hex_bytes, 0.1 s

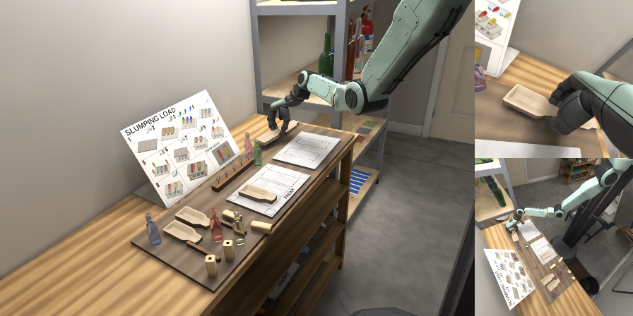R 116 635 1309, -11 99 -8, -61 0 79, 27, tips 19 34 148, 30 80 150, 8 80 149, -14 49 71. Base. Camera 697, -5 50 86, 100 10 0

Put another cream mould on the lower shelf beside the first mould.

8567BB7587FC7FB855E3D8078217F38017E67FE7FE7EC7F88008057F3800800800
